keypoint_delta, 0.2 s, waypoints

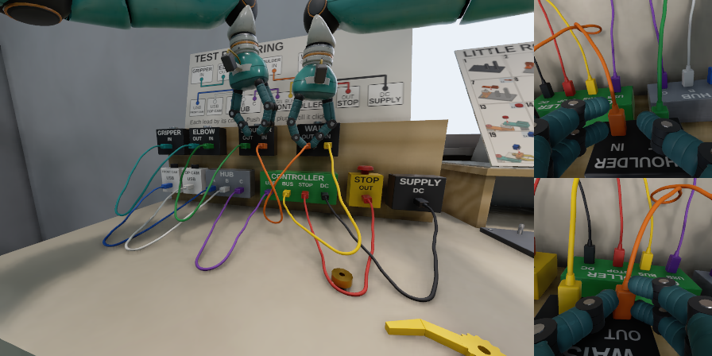R 92 -17 406, -6 99 10, -100 -6 7, 7, tips 0 -12 144, 12 12 146, -12 13 146. L -28 -46 421, 11 99 6, -90 8 43, 22, tips 0 20 146, 12 -19 147, -12 -19 147. Base. Head 0 9. Camera 168, 0 16 99, 100 0 0

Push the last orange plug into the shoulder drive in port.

R499493495493499501507501500t500504497i500497498m500496497 L501499501482501507514499492t500509500i500492500m500491500 B500500500 E502500
